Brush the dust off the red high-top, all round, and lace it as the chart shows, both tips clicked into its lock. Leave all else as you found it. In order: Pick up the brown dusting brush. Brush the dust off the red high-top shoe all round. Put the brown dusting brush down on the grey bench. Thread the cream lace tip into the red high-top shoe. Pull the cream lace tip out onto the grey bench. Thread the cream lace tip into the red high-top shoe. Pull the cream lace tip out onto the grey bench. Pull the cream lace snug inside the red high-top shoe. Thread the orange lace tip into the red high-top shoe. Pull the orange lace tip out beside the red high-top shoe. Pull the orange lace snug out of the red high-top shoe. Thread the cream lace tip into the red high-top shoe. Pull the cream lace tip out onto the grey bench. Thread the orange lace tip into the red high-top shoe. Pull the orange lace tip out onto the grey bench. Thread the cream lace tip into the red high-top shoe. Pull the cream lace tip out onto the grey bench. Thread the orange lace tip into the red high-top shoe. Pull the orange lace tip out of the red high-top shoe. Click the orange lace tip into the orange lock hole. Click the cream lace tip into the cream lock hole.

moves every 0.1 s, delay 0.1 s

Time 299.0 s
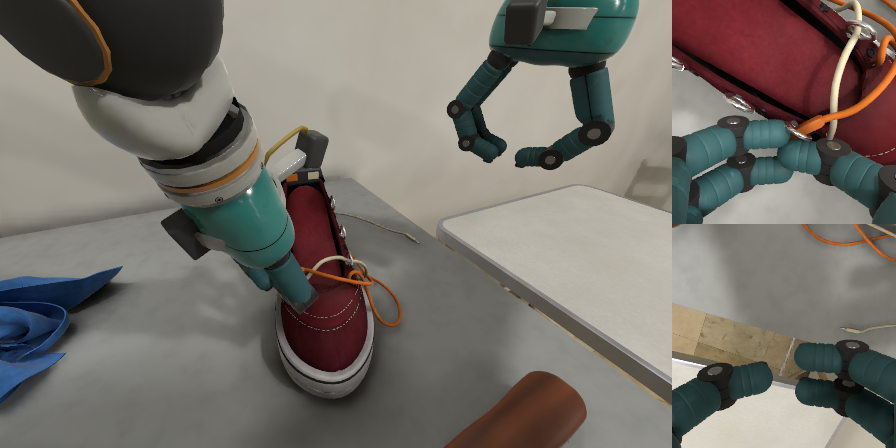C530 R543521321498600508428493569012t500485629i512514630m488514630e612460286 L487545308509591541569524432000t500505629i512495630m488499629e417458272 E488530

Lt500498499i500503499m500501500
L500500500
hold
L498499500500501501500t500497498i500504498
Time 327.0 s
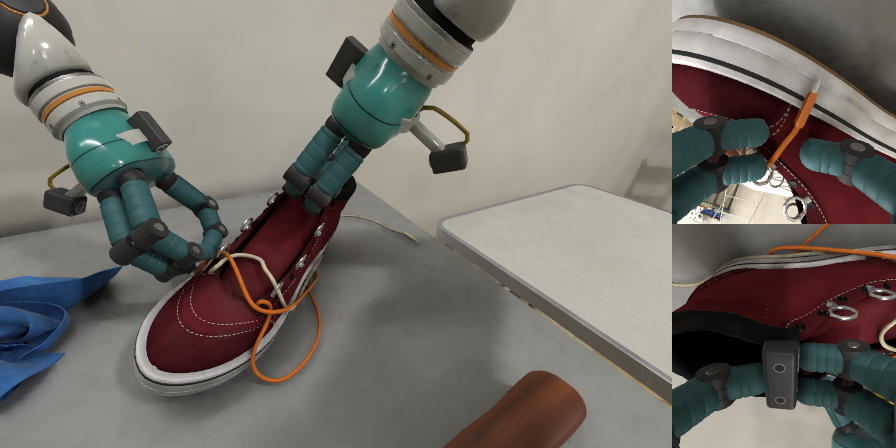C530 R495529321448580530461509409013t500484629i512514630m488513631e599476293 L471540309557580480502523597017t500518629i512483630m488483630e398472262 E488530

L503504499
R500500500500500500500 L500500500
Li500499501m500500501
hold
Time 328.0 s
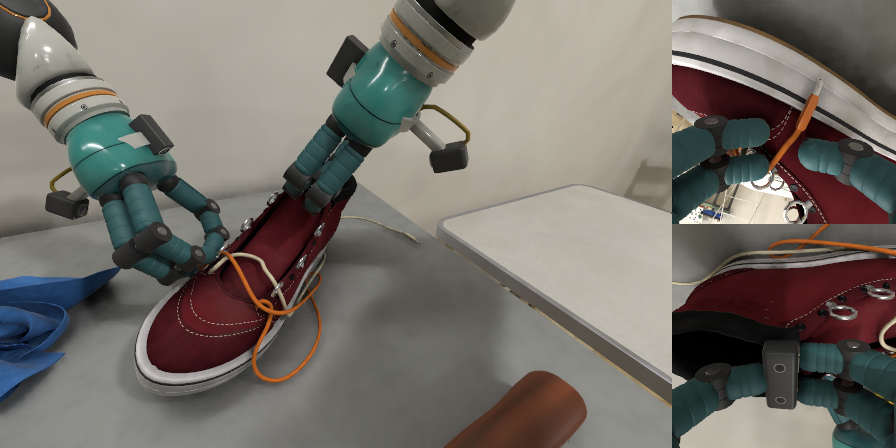C530 R495529321448580530461508408013t500484629i512514630m488513631e600475293 L471540309557580480502523597014t500516630i512485631m488485631e399472262 E488530

L501500501t500496500i500505500m500505500
Li500505500m500505500
Lt500497500i500505500m500505500
Lt500496500i500505500m500505500
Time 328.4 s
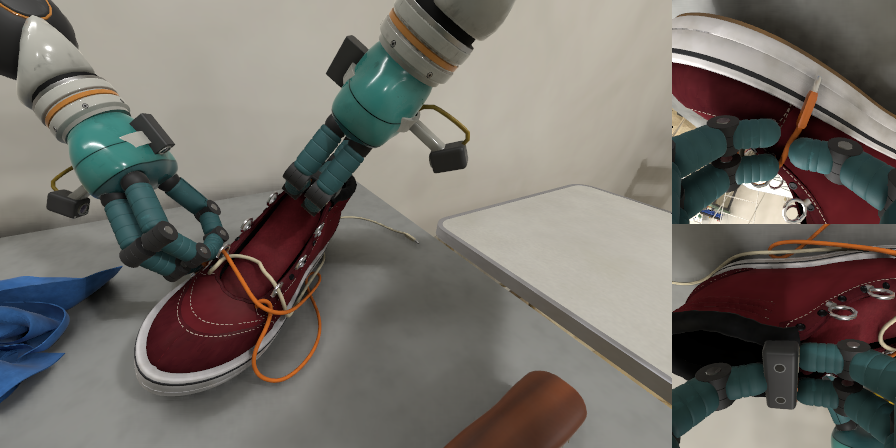C530 R495529321448580530461508408013t500484629i512514630m488513631e599475293 L472540309557580480502523597003t500511630i512490631m488491631e399472262 E488530

Lt500496500i500505500m500506500
Lt500496500i500505500m500506500
Lt500501500i500505500m500506500
Lt500499499i500501499m500502499
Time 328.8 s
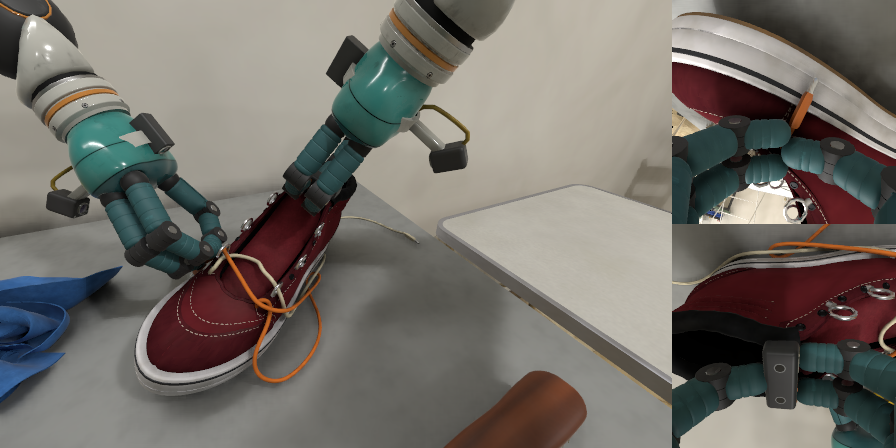C530 R495529321448580530460508409013t500484629i512514630m488513631e599475293 L471540309557580480502523597000t500507630i512496631m488496631e399472262 E488530

Lt500495497i500503498m500504497
Lt500492495i500504497m500506496
Lt500492495i500505497m500506496
hold
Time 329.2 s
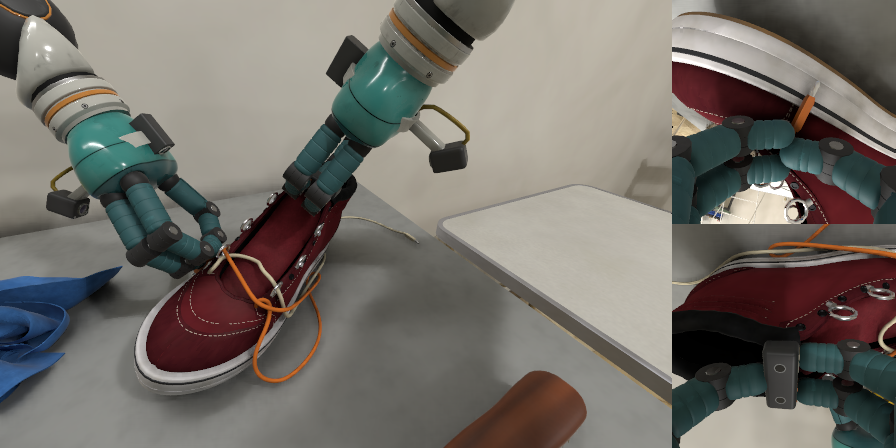C530 R495529321448580530460508409013t500484629i512514630m488513631e599475293 L471540309557580480502523597000t500506629i512497630m488497631e399472262 E488530

hold
Lm500507496
hold
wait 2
L500501500
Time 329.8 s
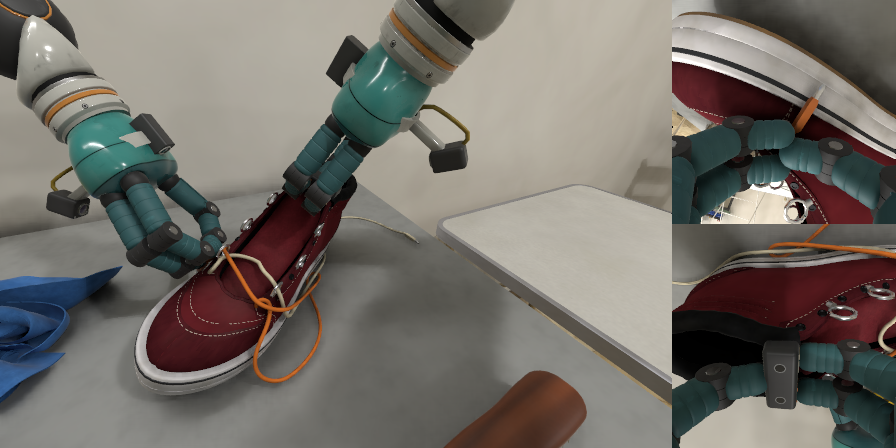C530 R495529321448580530460508409013t500484629i512514630m488513631e599475293 L471540309557580480502523597000t500506629i512497630m488497631e399472262 E488530

hold
hold
hold
hold
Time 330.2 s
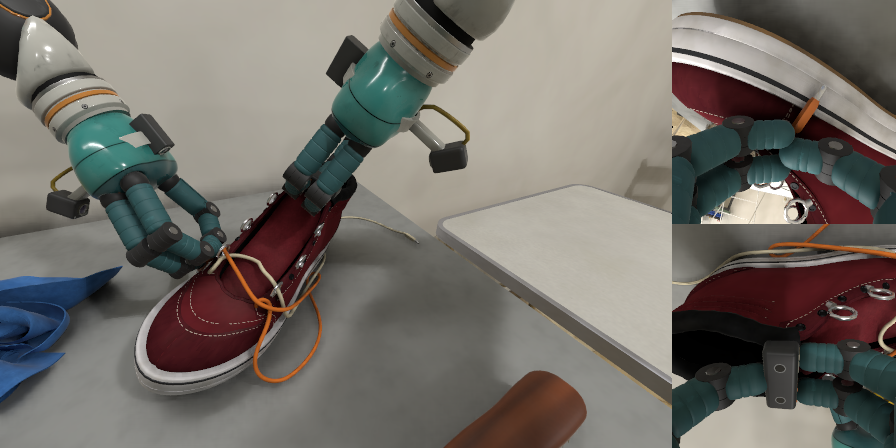C530 R495529321448580530460508409013t500484629i512514630m488513631e599475293 L471540309557580480502523597000t500506629i512497630m488497631e399472262 E488530

Ri500484492m500482487
R500501500 L500500500
R500502500 L498497500501498504500
R499503500501500499500 L496495500502496507500
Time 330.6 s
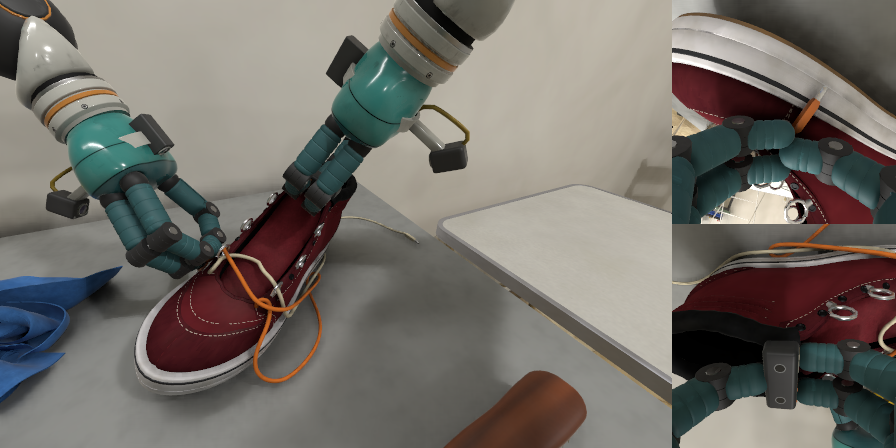C530 R495529321448580530460508409013t500484629i512514630m488513631e599475293 L471540309556580480501523597000t500506629i512497630m488497631e399472262 E488530

R498503501500500497500 L494494500503495508500
R494502502499500495500 L492496501503495508500
R490501503499500492500 L490497502503496507500
R486501504498500489500 L488498503503496506500
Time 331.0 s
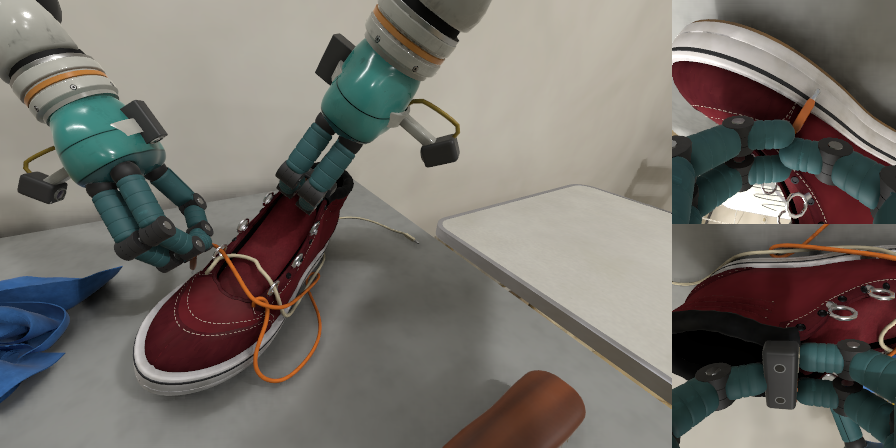C530 R494529322452583529461509409013t500484629i512514630m488513630e597475295 L468538310548587487492519598000t500506629i512497630m488497630e397466261 E488530

R483500505497500486500 L486500503502496506500i500505497
R480500505496500484500 L485502504502497505500
R480500506496500484500 L486503504502498504500
R481499505496500484500 L487504503501498504500e498495498
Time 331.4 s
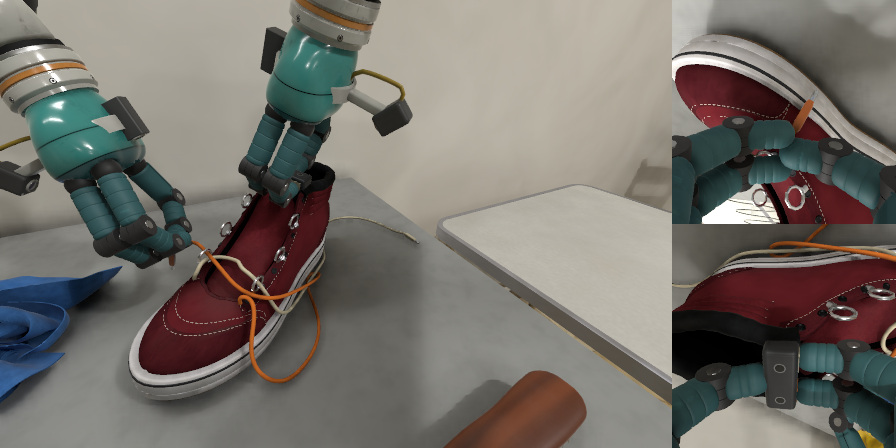C530 R487529324470593523463511408013t500484629i512514630m488513631e581471300 L462539311541591493486514598000t500506629i512497630m488497630e395463259 E488530

R483497504497500486500 L489503503501498503500e499495499
R485496504498500489500 L491502503
R490495503499500492500 L494501501
R494493501500500495500 L497500500
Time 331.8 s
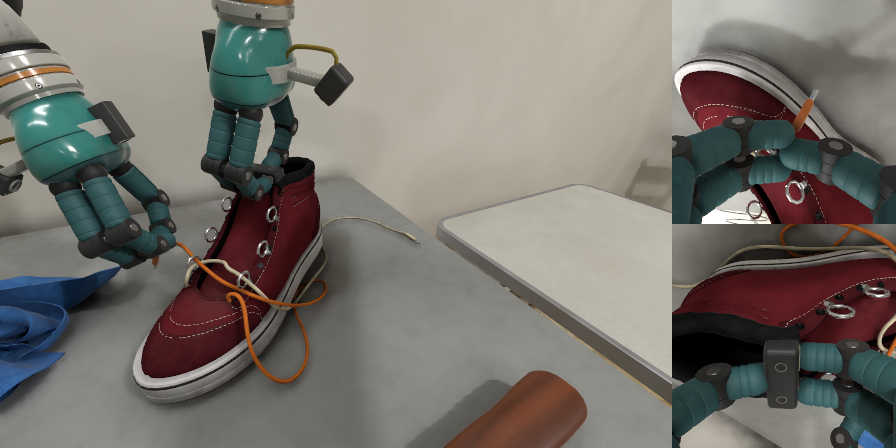C530 R481528326489598518465513407013t500484629i512514631m488513631e562467303 L458540312538592494483513598000t500506629i512497630m488497630e394462258 E488530

R497493501 L499499500
R499494500 L500499500
Rt500517490m500481486 L500499500
R500498500
